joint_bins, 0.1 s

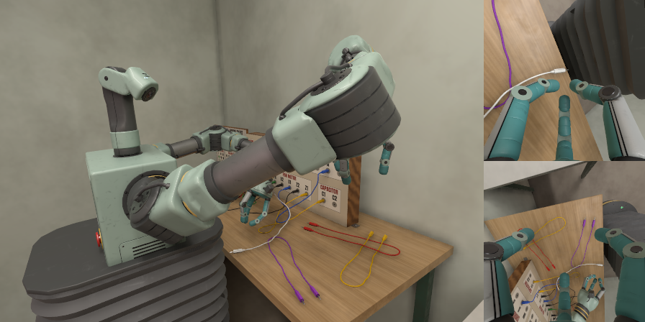R joints 138 51 -111 95 164 -132 -49, 448 -337 1150, 5 -5 -100, -74 67 -6, 96, tips 0 -56 147, 48 28 146, -48 28 146. L joints 98 16 -103 93 -79 100 -130, 362 5 922, -57 -10 -81, -80 -14 58, 19, tips 0 17 147, 15 -8 146, -15 -9 147. Torso joints 301. Base. Camera -65 -705 1330, 49 84 -24, 85 -52 -6

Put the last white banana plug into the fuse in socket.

128 128 128 128 128 128 128 172 128 128 128 128 128 128 128 128 128 127 121 125 126 124 130 117 34 128 128 128 128 128 128 128 128 128 128 128 128 128
